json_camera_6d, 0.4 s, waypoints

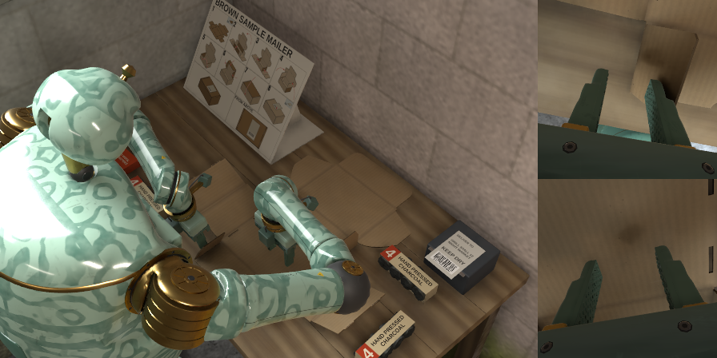R 26 171 1518, 6 65 76, 65 55 -52, 50. L -169 137 1533, 16 57 80, 64 56 -52, 36. Base. Camera 1283, -4 -67 -74
{"right": {"position": [0.026, 0.171, 1.518], "rotation": [0.757, -0.522, 0.393, 0.651, 0.550, -0.524], "gripper": 0.050}, "left": {"position": [-0.169, 0.137, 1.533], "rotation": [0.747, -0.605, 0.277, 0.645, 0.556, -0.525], "gripper": 0.036}, "base": [0.000, 0.000, 0.000]}

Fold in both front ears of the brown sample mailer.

{"right": {"position": [0.024, 0.164, 1.531], "rotation": [0.754, -0.533, 0.385, 0.653, 0.545, -0.525], "gripper": 0.050}, "left": {"position": [-0.170, 0.137, 1.533], "rotation": [0.748, -0.603, 0.277, 0.644, 0.557, -0.524], "gripper": 0.036}, "base": [0.000, 0.000, 0.000]}
